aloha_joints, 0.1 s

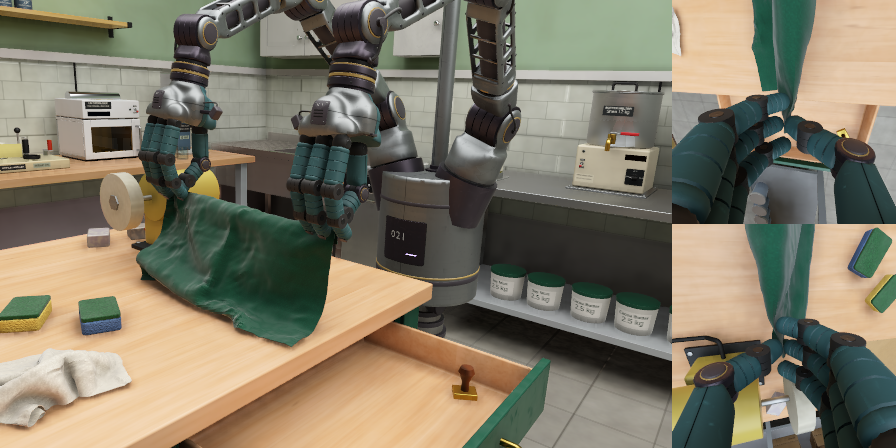R joints -10 41 -8 75 -19 54 12, 871 -197 1086, 21 0 -98, 98 0 21, 0, tips 0 -16 232, 37 2 233, 0 12 237, -37 2 233. L joints -4 40 -7 75 -20 54 8, 866 263 1082, 20 1 -98, -98 0 -20, 0, tips 0 15 231, 37 -5 233, 0 -13 235, -37 -1 233. Torso joints 101. Camera 1577 843 1308, -76 -60 -24, -63 78 4
[-0.077, 0.698, -0.117, 1.309, -0.348, 0.944, 0.141, 0.00, 0.000, 0.015, 0.231, 0.037, -0.005, 0.233, 0.000, -0.013, 0.235, -0.037, -0.001, 0.233, -0.168, 0.724, -0.140, 1.307, -0.328, 0.940, 0.202, 0.00, 0.000, -0.016, 0.232, 0.037, 0.002, 0.233, 0.000, 0.012, 0.237, -0.037, 0.002, 0.233, 0.101]

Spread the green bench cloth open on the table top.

[-0.071, 0.686, -0.123, 1.396, -0.345, 0.929, 0.148, 0.00, 0.000, 0.009, 0.229, 0.037, -0.004, 0.233, 0.000, -0.008, 0.233, -0.037, 0.000, 0.232, -0.159, 0.716, -0.143, 1.388, -0.320, 0.932, 0.207, 0.00, 0.000, -0.007, 0.229, 0.037, 0.001, 0.233, 0.000, 0.003, 0.234, -0.037, 0.001, 0.233, 0.101]
